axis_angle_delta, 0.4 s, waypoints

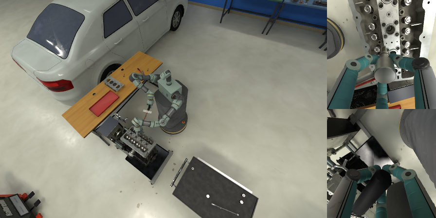R 329 -49 949, 21 -2 -98, -60 79 -14, 5, tips 0 -10 147, 9 5 146, -9 5 147. L 651 191 1018, 16 5 -99, 79 60 16, 15, tips 0 24 145, 12 -5 146, -9 -3 145. Base. Camera 671 881 2515, -25 -43 -87, -78 62 -9

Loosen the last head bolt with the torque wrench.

right position: 0.0 0.0 0.1; rotation: 0.35 -0.50 -0.79 0.2; gripper: 0.3; thumb: 0.0 0.2 -0.1; index: 0.0 0.0 0.0; middle: 0.0 -0.3 -0.1
left position: 0.0 0.0 0.1; rotation: 0.65 -0.58 -0.48 0.2; gripper: 2.6; thumb: -0.1 -3.6 -2.3; index: -2.6 2.1 -2.3; middle: 2.9 2.4 -3.0
base: 1.6 0.5 0.0
